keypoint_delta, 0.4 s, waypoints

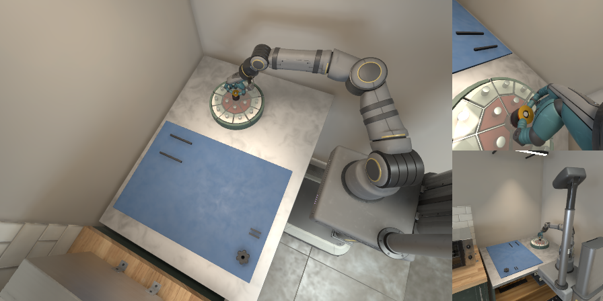R -40 759 545, 3 99 -15, -91 9 40, 14, tips 14 20 91, 15 57 92, 6 37 55. Base. Camera 855, -10 93 36, 99 10 0

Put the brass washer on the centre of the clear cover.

R498503501488502506514500495t500503499i501495498m500500500 B500500500
